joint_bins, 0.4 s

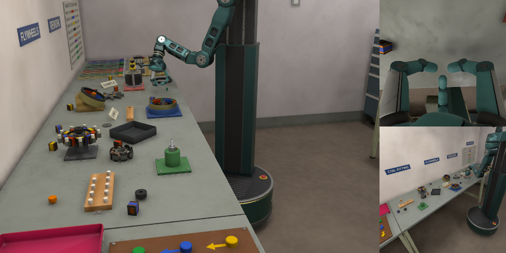R joints 93 17 98 43 -108 107, 132 -389 837, 0 1 -100, -100 6 0, 23, tips 0 -20 136, 17 10 137, -17 10 137. Torso joints 671. Base. Camera 1944 513 1321, -87 -35 -34, -36 93 -2

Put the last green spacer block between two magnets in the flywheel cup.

127 128 128 127 129 129 40 128 128 128 128 128 128 128 128 128 128 55 128 128
